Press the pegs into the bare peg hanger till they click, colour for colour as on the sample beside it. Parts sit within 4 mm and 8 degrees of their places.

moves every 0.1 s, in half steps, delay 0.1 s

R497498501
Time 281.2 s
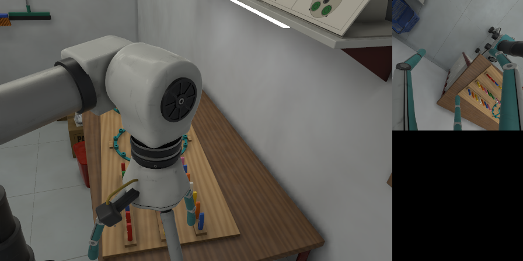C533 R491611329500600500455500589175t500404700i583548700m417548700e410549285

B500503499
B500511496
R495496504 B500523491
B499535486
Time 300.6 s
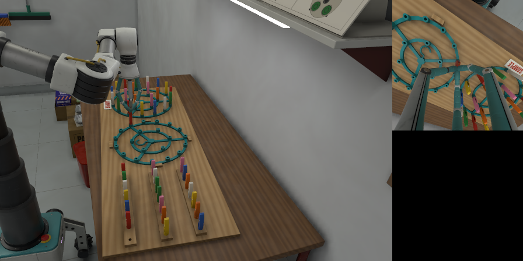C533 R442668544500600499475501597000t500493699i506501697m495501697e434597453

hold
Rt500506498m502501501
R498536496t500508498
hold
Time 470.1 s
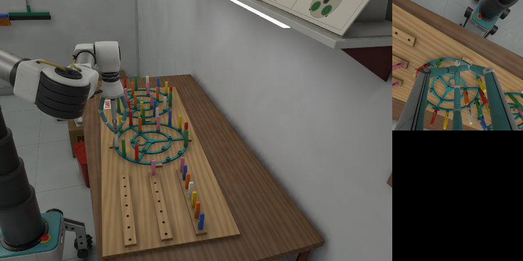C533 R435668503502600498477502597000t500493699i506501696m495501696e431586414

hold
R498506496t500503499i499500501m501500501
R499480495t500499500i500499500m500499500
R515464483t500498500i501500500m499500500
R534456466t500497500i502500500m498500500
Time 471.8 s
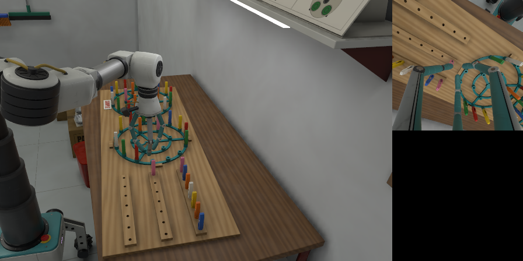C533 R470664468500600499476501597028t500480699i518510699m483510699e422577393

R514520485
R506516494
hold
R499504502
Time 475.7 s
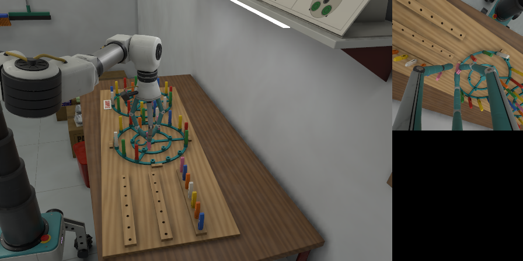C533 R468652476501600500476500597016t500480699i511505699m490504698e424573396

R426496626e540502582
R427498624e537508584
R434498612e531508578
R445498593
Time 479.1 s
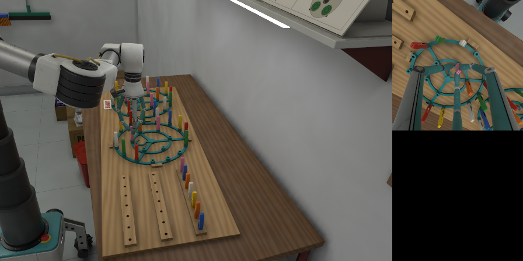C533 R449673513496600495469503595016t500480699i512505699m490504698e435586427

Rt500499500i501501500m499501500
Rt500498500i501501500m499501500
Rt500498500i502501499m498501499
R497496501t500499500
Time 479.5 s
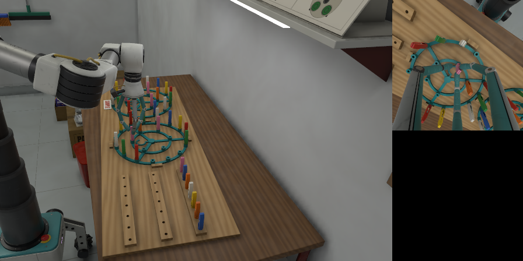C533 R449673513496600495469503595019t500478699i513505699m489505699e435586427

R496484502t500502500i502502500m497502500
R496472502i503503501m495504501
R494464503505500496500i503503501e501480482
R492462502510500492500i502503500m497503501
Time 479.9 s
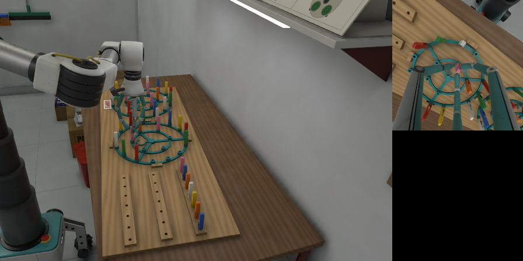C533 R448670513496600495469503595024t500480699i516508699m485508699e435586427

R492472502i501502500
hold
Rm499501500
hold
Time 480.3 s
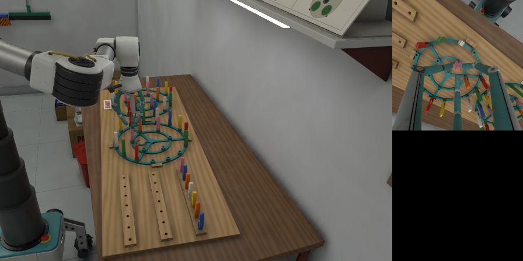C533 R448666513500600499469501595027t500480699i517510699m483509699e435583424

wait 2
Rt500503501i495497500m505497500
hold
Rt500504501i495497500m505497500
Rt500506500i494497500m506497500
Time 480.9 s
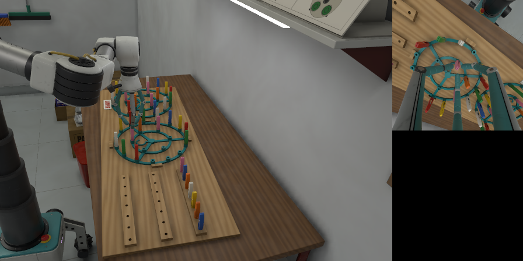C533 R448666513500600499469500595020t500482700i514508699m486508699e435583424

Rt500506499i494497499m506497499
Rt500507499i494496499m507496499
Rt500507499i494496499m506496499
Rt500506499
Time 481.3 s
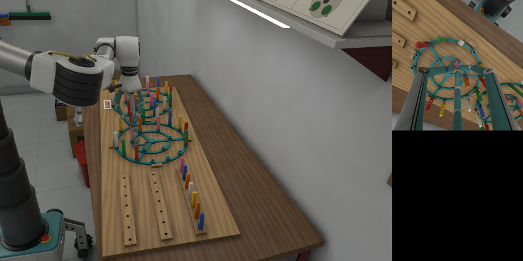C533 R448666513500600499469500595005t500489699i507504699m493504699e435583424

Rt500504499
Rm503499499
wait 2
R496502502
R496510502
R496520502
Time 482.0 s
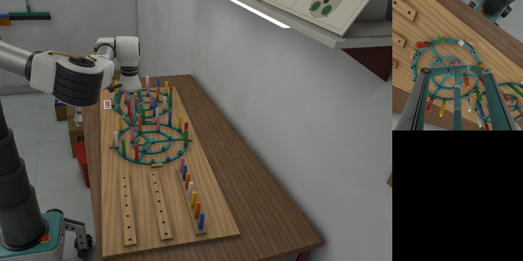C533 R448666513500600499469500595000t500493699i505503699m495503699e435583424

R497528501
R497532501
R497538498i498500500m502500500
R499538497
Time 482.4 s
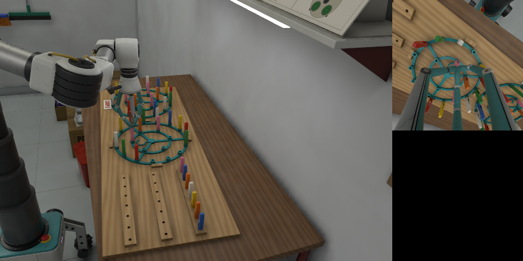C533 R448668514500600500469500595000t500493699i505501698m495502698e435584424

Rt500506499
R498536496
R498536496t500506499
hold
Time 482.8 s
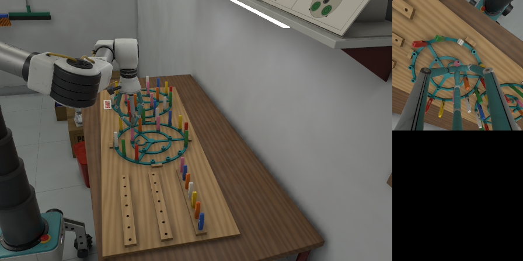C533 R448668514501600500468500595000t500493699i506501697m495502697e435585424

hold
R498508496t500503500i499500501m501500501
R500482493t500499500i500500501m500500501
R512466475499500502500i501500500m499500500
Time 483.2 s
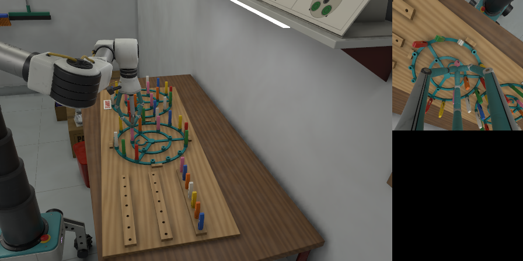C533 R448668514501600500469500595000t500494700i506502697m495502697e435585424

R528458452t500498500i502500500m498500500
R546462421t500492500i507504500m493504500e483468425
R562478395t500488500i511508501m489507501e476470414
R574488381500502500500i509507502m491506502
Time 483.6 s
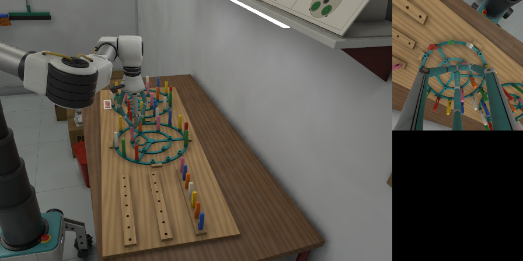C533 R453663505500600500468500595010t500487700i510505698m490505698e434582418

R579494377t500495500
R580496375500504500500m498502501
R580498375
R578498374
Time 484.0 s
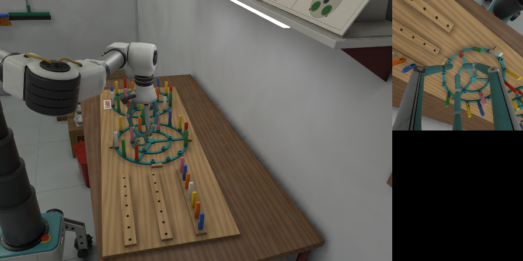C533 R466663485500600500470500595027t500480699i517510699m483510699e429578404

R578498374498502499500e469484442
R580498375
R580496375498504499500
R578496374
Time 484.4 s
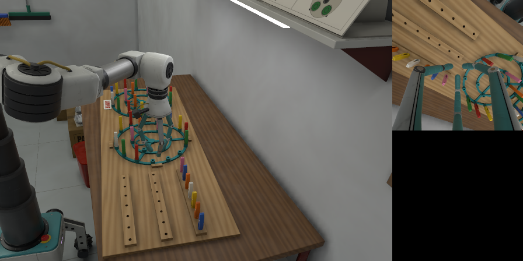C533 R479663465500600500471500596027t500480699i518510699m483510700e423576395

R580496375
R578496374499502497500
R579498377e490492485
R577496376499502497500
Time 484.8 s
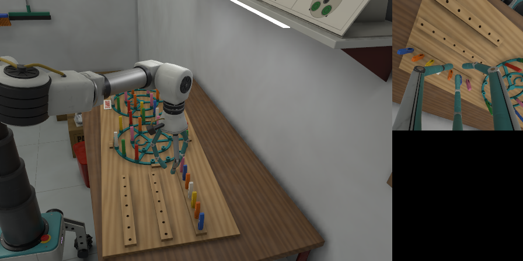C533 R492663445500600500472500596027t500480699i518510699m483510700e420575390

R580496375
R580496375500504500500
R576500378
R566506395
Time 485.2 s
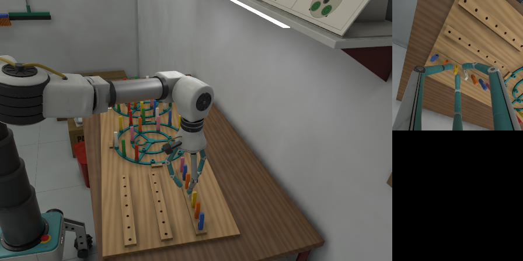C533 R505663424500600500473500596027t500480699i518510699m483510700e420574389

R553512413498502499500
R536518438
R524520459498502496500
R511520477499502497500
